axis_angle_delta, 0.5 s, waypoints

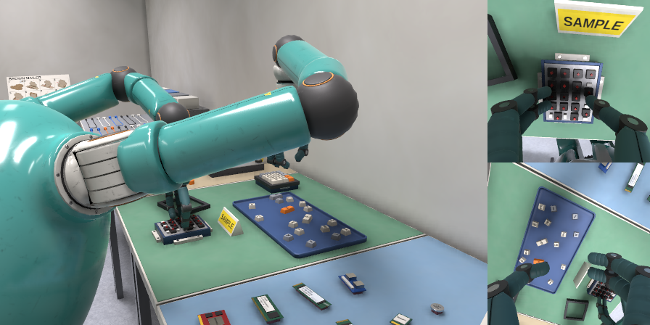R 487 -273 172, 0 0 -100, -100 -6 0, 51, tips 0 -35 132, 12 33 133, -12 33 133. L 342 -63 39, 1 0 -100, -41 -91 0, 51, tips 0 34 145, 12 -34 146, -12 -34 145. Base. Camera -238 -799 417, 71 65 -26, 67 -74 -3

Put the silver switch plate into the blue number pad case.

right position: 0.1 -0.1 0.0; gripper: 5.1; thumb: 0.0 0.0 0.0; index: 0.0 0.0 0.0; middle: 0.0 0.0 0.0
left position: 0.6 0.6 2.5; rotation: -0.10 0.05 -0.99 5.0; gripper: 10.3; thumb: 0.0 2.6 0.0; index: 0.0 -2.5 0.1; middle: 0.0 -2.4 0.1
base: 0.0 0.0 0.0
